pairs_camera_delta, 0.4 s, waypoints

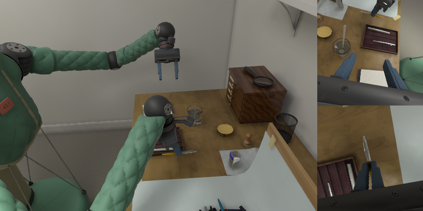R 72 167 848, 36 75 55, 5 57 -82, 8. L 43 -126 1015, 6 99 -14, -100 7 0, 59. Camera 686, -6 -82 -57

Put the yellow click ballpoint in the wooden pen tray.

R: position x=-62 y=-45 z=+56 rotation rx=-0.1 ry=+0.0 rz=+0.2 grip=-7 | L: position x=+0 y=-1 z=+0 rotation rx=+0.1 ry=+0.3 rz=+0.0
